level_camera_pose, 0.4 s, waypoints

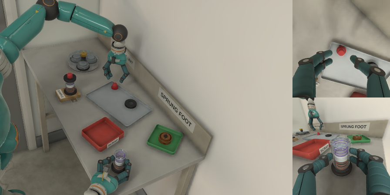R 16 905 718, 39 14 91, 92 0 -39, 39, tips 0 -29 145, 12 27 146, -12 27 146. L -34 876 1185, 0 100 0, 91 0 -42, 44, tips 0 31 146, 12 -30 147, -12 -30 146. Base. Camera 942, 8 63 77, 99 -13 0
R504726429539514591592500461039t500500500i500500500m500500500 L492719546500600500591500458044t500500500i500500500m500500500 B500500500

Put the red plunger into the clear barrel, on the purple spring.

R504726429539514591592500461024t500509498i500493498m500493499 L492719546500600500591501459044
